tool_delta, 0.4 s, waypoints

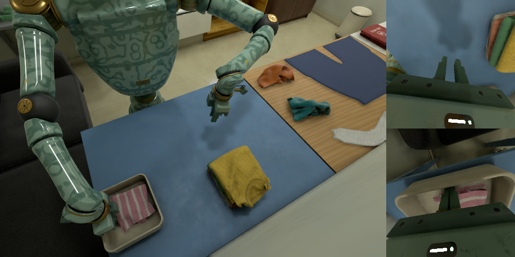R -260 723 106, 5 100 -2, -44 4 90, 1. L 94 604 467, -13 99 -1, 10 0 -100, 19. Base. Camera 746, 2 83 56, 100 -2 0

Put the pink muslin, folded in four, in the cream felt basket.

R500498500501499501499 L500501500 B500500500
